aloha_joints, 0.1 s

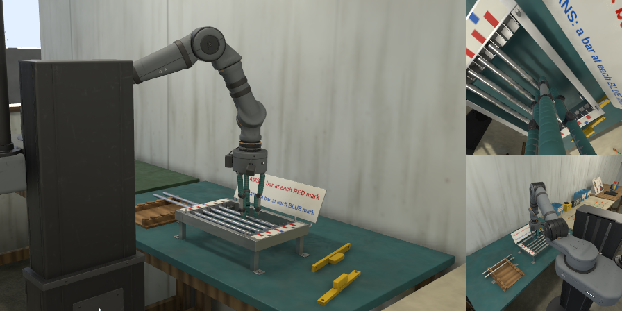R joints 93 24 58 97 -9 29 -123, -127 -506 82, -1 0 -100, 0 -100 0, 28. Torso joints 871. Base. Camera -1214 573 580, 72 -67 -20, -68 -73 2
[1.614, 0.426, 1.004, 1.694, -0.151, 0.515, -2.155, 0.22, 0.871, 0.000, 0.000, 0.000]

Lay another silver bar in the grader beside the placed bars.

[1.610, 0.426, 0.963, 1.714, -0.156, 0.538, -2.158, 0.21, 0.871, 0.000, 0.000, 0.000]
